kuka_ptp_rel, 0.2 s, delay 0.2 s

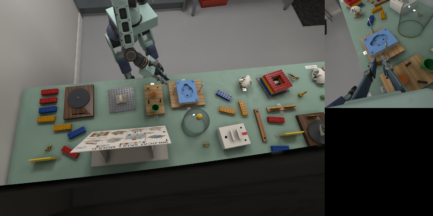R joints 29 28 4 125 73 41 41, 500 -20 109, 43 52 -74, 77 -63 0, 18. Torso joints 358. Base. Camera 932 -335 1028, -30 21 -93, 52 86 3

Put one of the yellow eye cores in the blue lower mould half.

PTP_REL {A1 -3.97, A2 2.12, A3 1.96, A4 -3.29, A5 1.79, A6 -3.42, A7 3.02}
GRIP(14.9)
